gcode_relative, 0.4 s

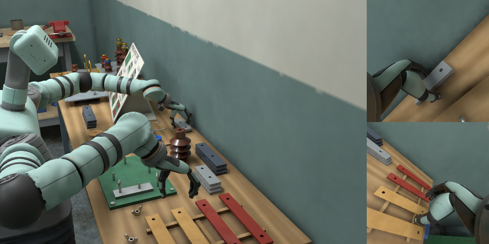R 450 -385 951, -1 0 -100, 97 -26 -1, 53, tips 13 7 105, 18 72 105, 3 72 105. L 718 274 821, 11 -1 -99, -99 0 -11, 48, tips 13 -9 105, 18 -70 105, 3 -70 105. Base. Camera 170 -1143 1493, 34 85 -40, 93 -37 -2

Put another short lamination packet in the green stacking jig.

T1 G91 G1 X0.0 Y0.0 Z0.0 A0.0 B0.0 C0.0 S53.1
T2 G91 G1 X-6.4 Y-0.7 Z0.2 A-0.3 B3.1 C0.0 S47.8
T2 M100 (index) 0.1 1.5 0.0
